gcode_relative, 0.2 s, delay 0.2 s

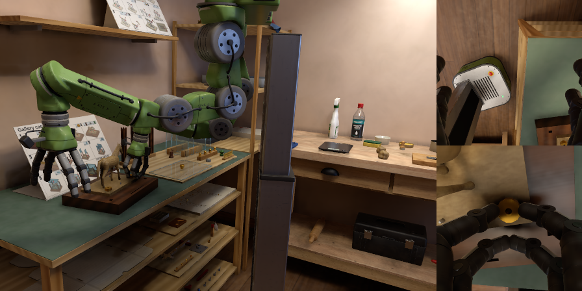R 440 -112 887, 16 3 -99, -35 -93 -9, 17, tips 18 -17 146, 18 16 146, -18 5 141, -18 -5 141. L 440 450 1045, 0 0 -100, 92 -39 0, 126, tips 18 74 147, 18 -74 147, -18 -74 147, -18 74 147. Base. Camera -18 1244 1356, 8 -97 -23, -99 -10 4

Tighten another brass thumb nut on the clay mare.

T1 G91 G1 X2.0 Y2.0 Z0.0 A-0.1 B0.0 C-7.3 S2.1
